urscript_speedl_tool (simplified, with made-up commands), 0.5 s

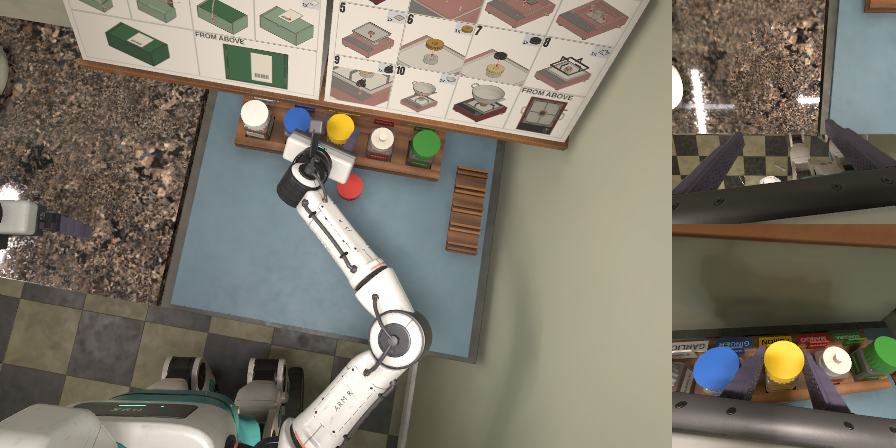R 17 1024 359, 29 71 65, 92 0 -40, 57. L -500 879 120, 0 100 0, 100 0 -2, 128. Base. Camera 1158, 1 99 15, 100 -1 0

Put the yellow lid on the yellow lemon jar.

right: speedl(in_tool([-0.001, 0.000, 0.000, -0.74, 0.00, 0.76]), a=5)
right: rq_move(161)
left: speedl(in_tool([0.000, 0.000, 0.000, 0.00, 0.00, 0.00]), a=5)
left: rq_move(0)
set_base([0.000, 0.000, 0.000])
